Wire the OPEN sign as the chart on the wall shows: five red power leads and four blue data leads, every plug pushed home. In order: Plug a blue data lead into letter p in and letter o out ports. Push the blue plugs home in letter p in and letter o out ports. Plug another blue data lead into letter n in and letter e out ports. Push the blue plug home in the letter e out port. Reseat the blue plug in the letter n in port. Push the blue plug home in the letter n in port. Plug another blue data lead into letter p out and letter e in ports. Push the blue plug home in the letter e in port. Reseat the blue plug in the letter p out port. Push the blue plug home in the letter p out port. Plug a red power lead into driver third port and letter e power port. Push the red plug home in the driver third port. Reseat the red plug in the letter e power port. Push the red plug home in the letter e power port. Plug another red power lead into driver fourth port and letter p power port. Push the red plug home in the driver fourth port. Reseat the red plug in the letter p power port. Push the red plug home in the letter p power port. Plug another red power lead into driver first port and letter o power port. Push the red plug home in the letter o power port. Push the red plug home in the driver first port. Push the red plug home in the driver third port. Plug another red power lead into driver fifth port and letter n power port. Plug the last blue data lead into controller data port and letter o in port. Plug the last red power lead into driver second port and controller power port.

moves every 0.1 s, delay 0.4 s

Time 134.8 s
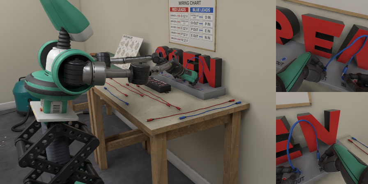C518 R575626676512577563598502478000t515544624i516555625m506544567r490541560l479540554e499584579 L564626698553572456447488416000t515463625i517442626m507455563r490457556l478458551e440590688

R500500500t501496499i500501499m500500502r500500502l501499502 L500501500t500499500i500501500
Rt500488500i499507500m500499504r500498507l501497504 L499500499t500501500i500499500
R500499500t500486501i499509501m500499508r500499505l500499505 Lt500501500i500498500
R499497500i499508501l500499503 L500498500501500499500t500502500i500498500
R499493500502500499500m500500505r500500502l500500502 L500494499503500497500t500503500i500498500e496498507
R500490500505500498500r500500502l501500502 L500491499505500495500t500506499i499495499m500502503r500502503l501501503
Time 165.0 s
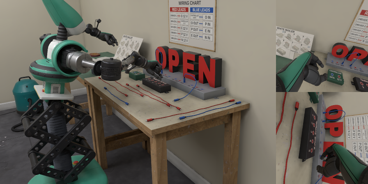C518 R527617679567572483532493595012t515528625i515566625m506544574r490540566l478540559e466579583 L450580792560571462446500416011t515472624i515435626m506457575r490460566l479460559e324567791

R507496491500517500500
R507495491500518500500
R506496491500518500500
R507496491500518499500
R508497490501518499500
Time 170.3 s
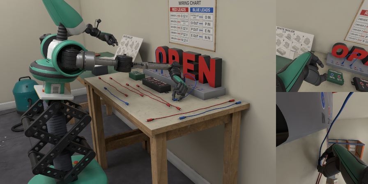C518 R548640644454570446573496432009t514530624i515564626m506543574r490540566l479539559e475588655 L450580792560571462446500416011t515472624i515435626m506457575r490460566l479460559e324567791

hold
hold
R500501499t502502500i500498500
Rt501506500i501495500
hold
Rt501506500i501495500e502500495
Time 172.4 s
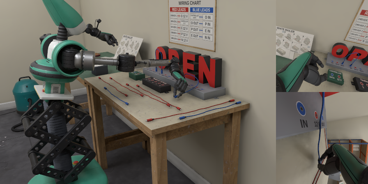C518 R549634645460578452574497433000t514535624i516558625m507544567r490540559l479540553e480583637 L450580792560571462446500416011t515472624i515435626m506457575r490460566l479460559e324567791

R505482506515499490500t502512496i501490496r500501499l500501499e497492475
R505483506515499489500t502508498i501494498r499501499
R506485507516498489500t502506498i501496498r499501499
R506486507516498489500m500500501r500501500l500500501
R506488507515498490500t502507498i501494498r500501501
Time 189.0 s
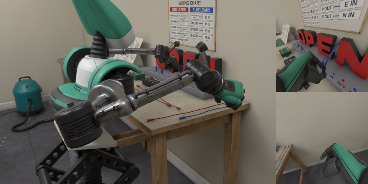C518 R569580469502571570600500496012t515528624i515566625m506544574r490540566l478539559e466570410 L558606676560580507496511401002t514466624i516443626m507455564r490458558l478458552e444568652

L504505502500500495500i501506498
L502503500t502493498i501507498m500500501r499500500
L501501500500500499500r500500501
hold
hold
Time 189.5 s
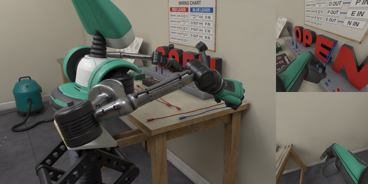C518 R569580469502571570600500496012t515528624i515566625m506544574r490540566l478539559e466569410 L562608680576565505497511401001t514466625i516443626m507455564r490458557l478458552e440572653

hold
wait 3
L510505499499500501500
L520512499498500502500
L525521498498500503500
L523526498498500503500t502492497i501508497
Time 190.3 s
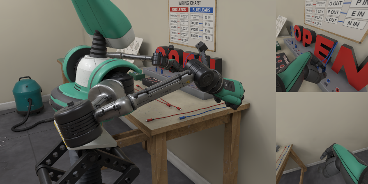C518 R569580469502571570600500496012t515528624i515566625m506544574r490540566l478539559e466569410 L562609680577564505497511401002t514466625i516443626m507455565r490458558l478458552e440573653

L515523499499500502500t502490497i501509497m500500499r500500499e520504496
L506516499t502489497i502510496m500500498l501500499
L502508499t501490497i501508497r500499498
L500505500t502492498i501506498r500500499
Lm500500501l500500501
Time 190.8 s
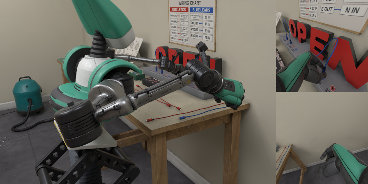C518 R569580469502571570600500496012t515528624i515566625m506544574r490540566l478539559e466569410 L573619679574567502496507400002t514466624i516444626m507455565r490458558l478458552e451575651

Lr500500501
hold
hold
hold
L500500500498500500500
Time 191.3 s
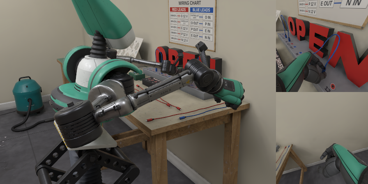C518 R569580469502571570600500496012t515528624i515566625m506544574r490540566l478539559e466570410 L574622679574567502497507400001t514466624i517443626m507455564r490458557l478458552e454576650

L501501500496500500500
L500503500497500500500
L500504500
L500505500
L500504500
hold
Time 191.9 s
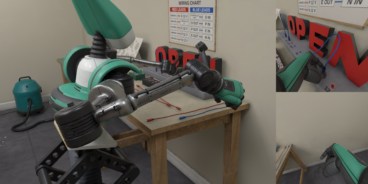C518 R569580469502571570600500496012t515528624i515566625m506544574r490540566l478539559e466570410 L574623679574567500497504400001t514466624i517443626m507455565r490457557l478458552e454576650

hold
L499503500
L499505500
L500506500t501491497i501508497
L500506500t499490497i501510497m500500499l501500499
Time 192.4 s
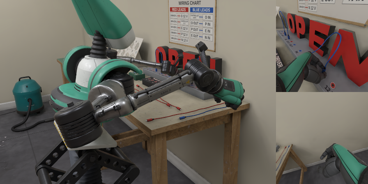C518 R569580469502571570600500496012t515528624i515566625m506544574r490540566l478539559e466570410 L574624679574567500497504400001t514466624i517443626m507455565r490457557l478458552e454577650

L500505500499500501500t499489497i501511496r500500499
Lt499488496i502513495l500500499
Lt499486496i502514495m500500499
Li502514494
Lt499485495i502514495r499499499
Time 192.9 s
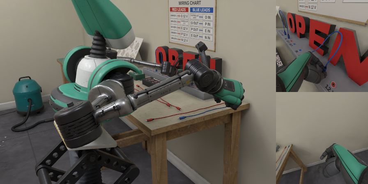C518 R569580469502571570600500496012t515528624i515566625m506544574r490540566l478539559e466570410 L574626679574567500496504400001t516465624i517443626m507455564r490457557l478458552e454578650

L500503501
L500504501
hold
L499505500
hold
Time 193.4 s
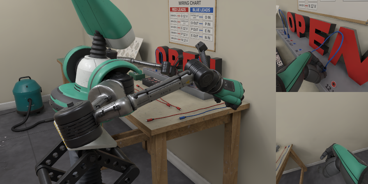C518 R569580469502571570600500496012t515528624i515566625m506544574r490540566l478539559e466570410 L574626679574567499496503400001t515466624i516444625m507455563r490457556l478458551e455578650

L500505501
hold
hold
L500502500t499489497i502511496
L500500500t500496499i501504499
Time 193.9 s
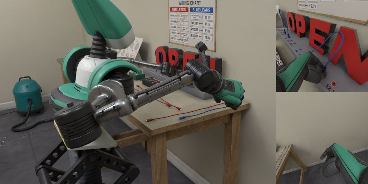C518 R569580469502571570600500496012t515528624i515566625m506544574r490540566l478539559e466570410 L573626679574567499496503400001t515465624i516444626m507455563r489457556l478458551e454578650

L500500500t500501500i500499500
L500499500t500501500
L500496500500500501500t500502500i499498500
L500492500499500502500t500502500i499498500
L501489500498500503500t500504500i499496500
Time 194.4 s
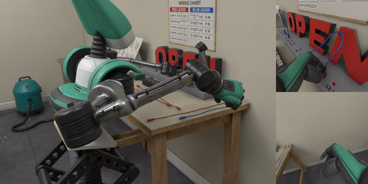C518 R569580469502571570600500496012t515528624i515566625m506544574r490540566l478539559e466570410 L574626679574568499496503400001t515466624i517443626m507455563r489457556l478458551e454578650

L500489500498500503500t500502500i499496500m500500502r500501501l500501501
L500492500499500502500m500500504r500500503l500500503
L500496500499500501500t500499500m500501504r500501504l501502505
Lm500503505r501503505l501501503
Lm499502505r500502506l501502504
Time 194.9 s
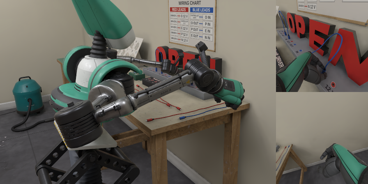C518 R569580469502571570600500496012t515528624i515566625m506544574r490540566l478539559e466570410 L574624679572570498496501400006t515469625i516440626m507455563r489457556l478458551e455576650

Lm499500503r500501504
Lm500500502r500500503l501501503
Lt500496500i501505500m500499504r500500502l500500502
L501500499t500494500i501507500
L502500499501500500500t500494500i501507500
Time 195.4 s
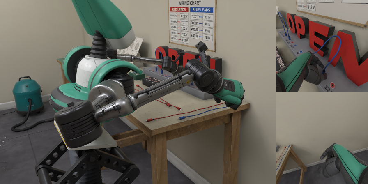C518 R569580469502571570600500496012t515528624i515566625m506544574r490540566l478539559e466570410 L573622679570571497496499400007t515470625i515437626m507458569r490460562l478460556e455575650

L502500499t500494500i501507500
Lt500497499i500504499
Lt500493497i501509496m500500498r500500499l501500499
Lt501490496i502513495m500500497r500500497l501499497
Lt501487495i502513494m500500497
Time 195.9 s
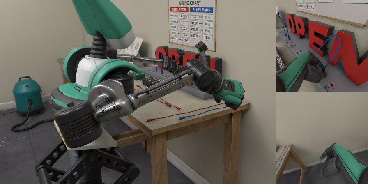C518 R569580469502571570600500496012t515528624i515566625m506544574r490540566l478539559e466570410 L574622679570571497496500400001t515465625i516442626m506457574r490460566l478461559e455575650

Lt502486495i502513494m500500497r500500497
Lt502484494i503516493m500500497r500500497l501500498
Lt502486495i503514494m500500497l501500498
Lt501488496i502513495m500500497r500500497l500500498
Lt501490497i501511496m500500497l500500498
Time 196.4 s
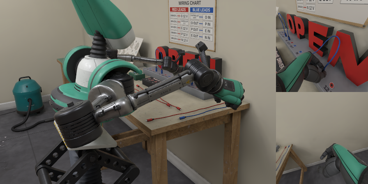C518 R569580469502571570600500496012t515528624i515566625m506544574r490540566l478539559e466570410 L574622679570571498496500400000t515463624i516446625m506457571r490460563l479460557e456576650

Lt501493498i501508497m500500497r500499497l500500498
L500502501t501491498i501509497m500500497l500499498
L500503502t501490497i502511496m500500497r500499498l500499498
L500506502t501488496i502513495m500499498r500499498e501498500
L500508502t501486495i502514494m500499498l500499499
L500511502t501484494i503516493r500499499
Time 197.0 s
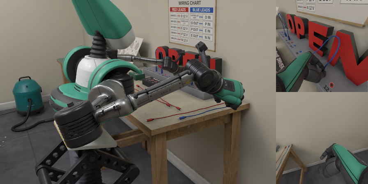C518 R569580469502571570600500496012t515528624i515566625m506544574r490540566l478539559e466570410 L574622679570571498496500400000t515463624i516446625m506456566r490459558l479460553e456576650

L500513502t501483494i503516493r499499499
L499514502
R501500502500499500500 L499515501
R502500502 L500516501
R502500502500500500500
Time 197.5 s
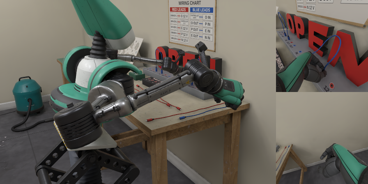C518 R569580469503571570600500496012t515528624i515566625m506544574r490540566l478539559e466570410 L574622679571570498496501400000t517463624i517446625m506455563r490458556l478458551e456575650

hold
hold
hold
L500506501t499485495i502513495m500500501r500500501
L500500500t498495498i500503498m500501505r500500503l501501503
R501499501 L501499500t498505500i499492500m500501510r501502508l501502507
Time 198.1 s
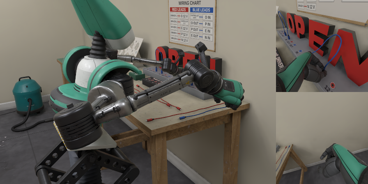C518 R569580469502571571600500497012t515528624i515566625m506544574r490540566l478539559e467570410 L574624679571570498496501400000t518463624i517447625m506455563r489457556l478458551e456576650

L500499500t498509500i498489500m500500507r500501506l501502505
L495496500t498510501i498488501m500500503l500501502
L488492501t499507500i499493500m500500502r500500502l500500502
L479490501t500502500i500498500m500500502r500500502
L471491501r500500502
L470489501t500499500m500500502r500500502l500500501
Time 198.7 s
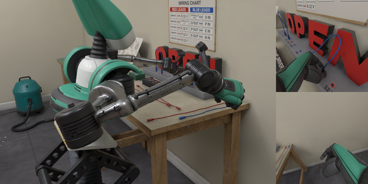C518 R569580469502571570600500497012t515528624i515566625m506544574r490540566l478539559e466570410 L574623679570571498496500400003t516467624i516441625m506456571r490459562l479460557e456576650

L475487500
L484490500r500501501e484494501
L493495500l501500501
hold
hold
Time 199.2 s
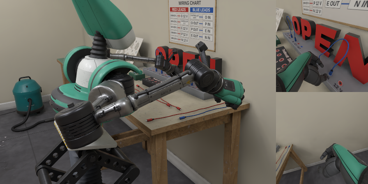C518 R569580469502571571600500497012t515528624i515566625m506544574r490540566l478539559e466570410 L562618680570571498497501400012t515472624i515434625m507456573r490459565l478460559e443574652

hold
hold
hold
B499503500
B496508500
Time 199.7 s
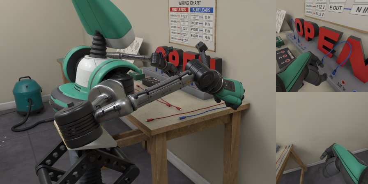C518 R569580469502571571600500497012t515528624i515566625m506544574r490540566l478539559e466570410 L558616680570571498496500400011t515472624i515434625m507456574r490460566l479461560e439572653

B493514500
B490519500
B488524499
B486529499
B484534500
B481538500
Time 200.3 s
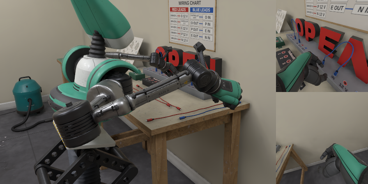C518 R567580471502571571600500497012t515528624i515566625m506544574r490540566l478539559e463570412 L555616682570571498496500400011t515472624i515434625m507456574r490460566l479461560e436572655

B480541499
B478544499
B477547500
B477548500
L499500501 B477549499
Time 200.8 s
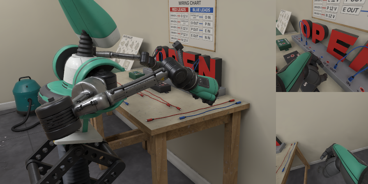C518 R552580482502571571600500497012t515528624i515566625m506544574r490540566l478539559e448570423 L541616693570571498496500400011t515472624i515434625m507456574r490460566l479461560e421572666

B476549499
B476548500
B477547500
B478546499
B479543499
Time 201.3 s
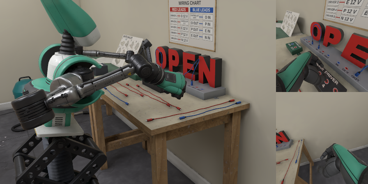C518 R529580499503571570600500496012t515528624i515566625m506544574r490540566l478539559e425570440 L518616710570571497496500400011t515472624i515434625m507456574r490460566l479461560e399572683

B480539500
B482536500
B485532499
B487527499
B489521500
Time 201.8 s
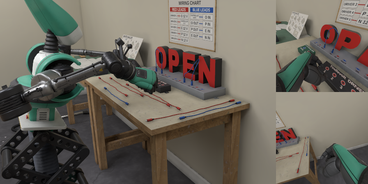C518 R506580516503571570600500496012t515528624i515566625m506544574r490540566l478539559e403570457 L496616727570571497496500400011t515472624i515434625m507456574r490460566l479461560e377572700

B492516500
B495510500
B498505500
hold
hold
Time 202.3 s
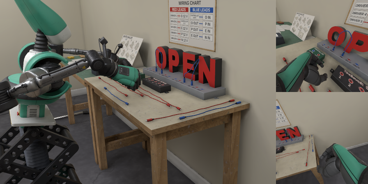C518 R491580527503571570600500496012t515528624i515566625m506544574r490540566l478539559e388570468 L481616737570571497496500400011t515472624i515434625m507456574r490460566l479461560e362572711

hold
hold
hold
hold
hold
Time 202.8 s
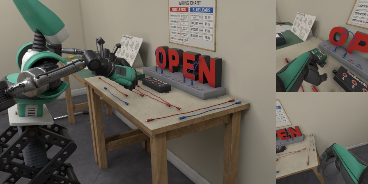C518 R489580528503571570600500496012t515528624i515566625m506544574r490540566l478539559e386570470 L479616739570571497496500400011t515472624i515434625m507456574r490460566l479461560e360572713

R502494511497499499500 L498500498501501502500
R503488523493497497500 L494501497503502505500
R505484536489496496500 L491501496505504509500
R505481545487495495500 L489501494506505511500
R504483549486495494500 L487500493506506513500
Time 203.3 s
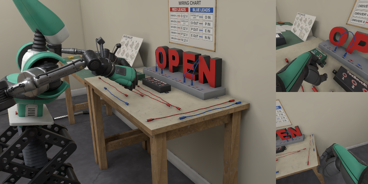C518 R489580529503571570600500496012t515528624i515566625m506544574r490540566l478539559e386570470 L479616739570571497495501400011t515472624i515434625m507456574r490460566l479461560e360572713

R502487550485495494500 L486499492507506514500
R501492548485495494500 L486498491507506515500
R499498546486495494500 L487497491507507515500
R498503544487495494500 L487497491507507515500
R497508541487495495500 L486497492508506514500
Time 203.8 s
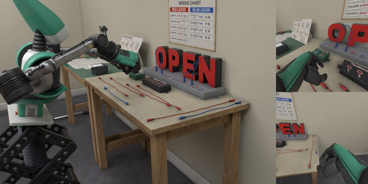C518 R492572550504586552600492506012t515528624i515566625m506544574r490540566l478539559e403560468 L473617736555584500486509401011t515472624i515434625m507456574r490460566l479461560e358571713

R497513539487495495500e580546547 L486498492508506514500
R497517540486495494500e568540556 L486498491507507515500
R495520541485494494500 L486497491507507515500
R493524541484494494500 L486498491507506515500
R493527540484494494500 L485499490508506515500
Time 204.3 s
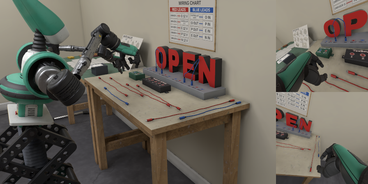C518 R491573573509596527597486518012t515528624i515566625m506544574r490540566l478539559e442567478 L464616731531595508471517406011t515472624i515434625m507456574r490460566l479461560e357569713

R493529539484494494500e523500545 L485500491508506515500e503494500
R493531539484494494500e518488540 L486501490507507515500e503494500
R492531539485494493500e515482540 L486502490507507515500e503496500
R491533539485494493500e513480543 L485504490508506515500e503497500
R490533539485494494500e510478547 L484505490508506515500
